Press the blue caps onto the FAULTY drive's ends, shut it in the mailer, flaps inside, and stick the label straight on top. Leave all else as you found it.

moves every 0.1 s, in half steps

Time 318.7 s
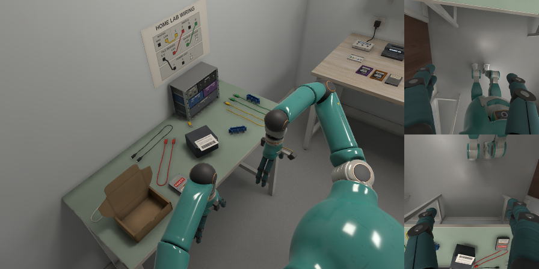C544 R546720425501600501438501422126t500425646i512574647m488574647e596677477 L488720375500600500562500578126t500575645i512426647m488426647e467677305

hold
R500496500 L500496500
R500486500e489506505 L500486500e491506507
R502474498e483502508 L502474500e487504511
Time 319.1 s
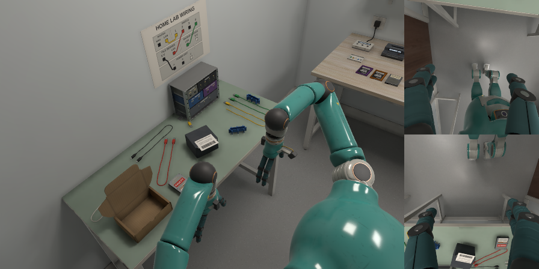C544 R546718425500600501438501421126t500425646i512574647m488574647e595677477 L488718375500600500562500578126t500575645i512426647m488426647e466677305

R500464500e485490507 L500464500e489492511
R500454500e486480503 L500454500500500502500e493482509
R500444498502500500500e486474499 L502444498e495476512
R500446498e490472497 L502446498e499474508
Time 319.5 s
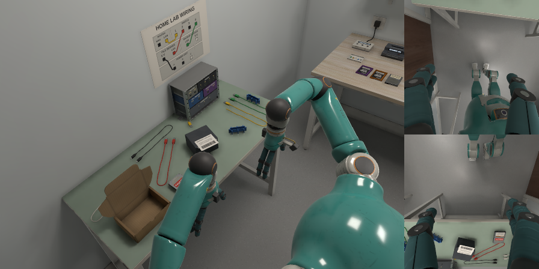C544 R546707424500600501438501421126t500425646i512574647m488574647e592673477 L488707375499600501562500578126t500575645i512426647m488426647e464674308

R500460500500500502500e496474498 L500458500e500474504
R502464500e500472498 L500462500500500500500e500472502
R502458500e500464496 L500458500e502466500
R500452498e501460494 L500452500502500500500e504462500
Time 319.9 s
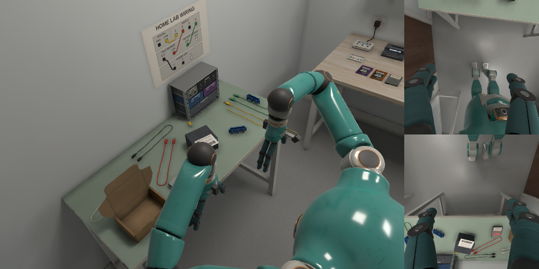C544 R546698424499600501438500421126t500425646i512574647m488574647e592667477 L488698375499600501562500578126t500575645i512426647m488426647e465667309

R500452498e501458492 L500452500e506460501
R500454500502500500500e505458492 L502454498500500502500e508460499
R502460500e505464492 L502460498e508464501
R502470500e505472494 L502468500e506472499
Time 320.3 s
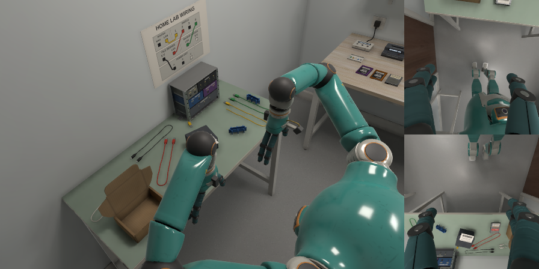C544 R546688424499600502438501421126t500425646i512574647m488574647e593658475 L489688375498600501562500578126t500575645i512426647m488426647e466659309

R500470500e507472495 L500468500e506472497
R500466500e509468493 L500466500e509468495
R500466500e509468489 L500466500e511466495
R500470500e509472491 L500470500e511472495
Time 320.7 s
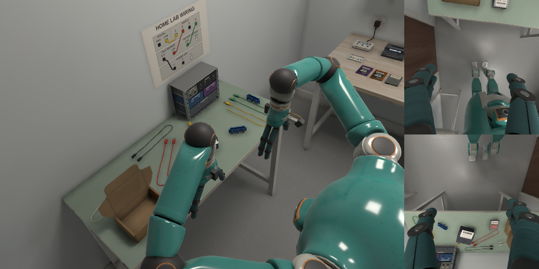C544 R546681424499600502438501421126t500425646i512574647m488574647e594652473 L489681375498600501562500578126t500575645i512426647m488426647e468652308

R500468500e509472489 L500468500e512474497
R498470502e511474487 L498472502e517472496
R498484502498500498500e514480485 L498486502498500498500e519478494
R496498504e507498491 L496500504e510496499
